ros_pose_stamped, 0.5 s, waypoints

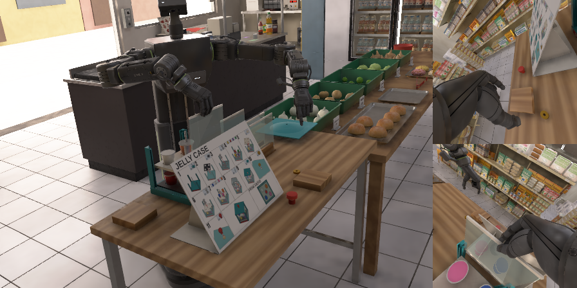R 630 -111 330, -15 21 -96, 75 66 3, 0, tips 13 32 105, 18 45 106, 3 44 105, -10 40 103, -24 41 92. L 654 258 228, 0 0 -100, -91 42 0, 43, tips 13 -1 104, 13 -77 105, 5 -36 62, -9 -34 56, -18 -33 50. Base. Camera 1938 -617 763, -86 35 -37, 40 91 -8
right_pose: {position: {x: 0.6295, y: -0.1110, z: 0.3300}, orientation: {x: -0.409, y: -0.903, z: -0.067, w: 0.114}}
right_gripper: {position: 0.0000}
right_thumb: {thumb_x: 0.0126, thumb_y: 0.0320, thumb_z: 0.1046}
right_index: {index_x: 0.0176, index_y: 0.0454, index_z: 0.1057}
right_middle: {middle_x: 0.0031, middle_y: 0.0437, middle_z: 0.1045}
right_ring: {ring_x: -0.0101, ring_y: 0.0405, ring_z: 0.1026}
right_little: {little_x: -0.0236, little_y: 0.0412, little_z: 0.0920}
left_pose: {position: {x: 0.6541, y: 0.2582, z: 0.2282}, orientation: {x: 0.538, y: -0.843, z: -0.002, w: 0.001}}
left_gripper: {position: 0.0430}
left_thumb: {thumb_x: 0.0125, thumb_y: -0.0012, thumb_z: 0.1043}
left_index: {index_x: 0.0125, index_y: -0.0771, index_z: 0.1054}
left_middle: {middle_x: 0.0052, middle_y: -0.0365, middle_z: 0.0622}
left_ring: {ring_x: -0.0086, ring_y: -0.0335, ring_z: 0.0558}
left_little: {little_x: -0.0181, little_y: -0.0330, little_z: 0.0498}
base: {forward: 0.0000, left: 0.0000, turn_left: 0.000}

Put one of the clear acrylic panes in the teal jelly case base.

right_pose: {position: {x: 0.6302, y: -0.1166, z: 0.3188}, orientation: {x: -0.406, y: -0.901, z: -0.083, w: 0.124}}
right_thumb: {thumb_x: 0.0121, thumb_y: 0.0410, thumb_z: 0.1015}
right_index: {index_x: 0.0169, index_y: 0.0388, index_z: 0.1029}
right_middle: {middle_x: 0.0033, middle_y: 0.0419, middle_z: 0.1036}
right_ring: {ring_x: -0.0097, ring_y: 0.0381, ring_z: 0.1015}
right_little: {little_x: -0.0234, little_y: 0.0420, little_z: 0.0920}
left_pose: {position: {x: 0.6539, y: 0.2581, z: 0.2283}, orientation: {x: 0.538, y: -0.843, z: -0.001, w: 0.001}}
left_gripper: {position: 0.0434}
left_thumb: {thumb_x: 0.0126, thumb_y: -0.0010, thumb_z: 0.1043}
left_index: {index_x: 0.0126, index_y: -0.0772, index_z: 0.1054}
left_middle: {middle_x: 0.0052, middle_y: -0.0365, middle_z: 0.0623}
left_ring: {ring_x: -0.0086, ring_y: -0.0334, ring_z: 0.0558}
left_little: {little_x: -0.0180, little_y: -0.0330, little_z: 0.0495}
base: {forward: 0.0001, left: 0.0000, turn_left: 0.000}
